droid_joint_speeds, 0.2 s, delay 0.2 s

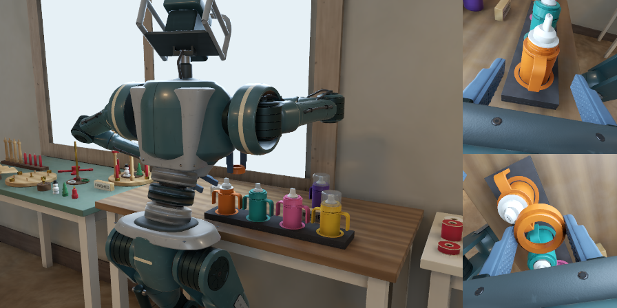R joints 92 17 -90 122 -88 89 -155, 292 -4 170, 0 0 -100, 99 -16 0, 57. L joints 29 75 -73 131 -41 27 -99, 254 92 102, 1 -95 -32, -100 -1 -1, 82. Torso joints 395. Base. Camera -850 -695 483, 83 52 -19, 53 -85 0

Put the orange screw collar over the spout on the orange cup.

[-0.14, -0.12, -0.18, 0.09, -0.26, -0.10, -0.15, 0.53, -0.03, -0.38, -0.15, -0.18, -0.17, -0.18, -0.02, 0.25, 0.000, 0.000, 0.000, 0.00]
